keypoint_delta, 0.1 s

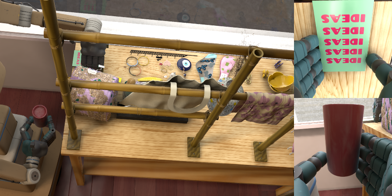R -334 1722 670, 7 -2 100, 99 8 -6, 60, tips 0 -44 180, 43 42 183, 14 42 183, -14 42 183, -43 42 183. L -95 1672 1018, 0 100 0, 3 0 100, 92, tips 0 61 180, 43 -56 183, 14 -56 183, -14 -56 183, -43 -56 183. Camera 2448, 10 90 43, 99 -11 0

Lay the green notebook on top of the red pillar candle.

R500500500516500499485498501t500523495i500488498m500488498r500488498l500488498 L500501500499499484500499515t500491500i500505500m500505500r500505500l500505500
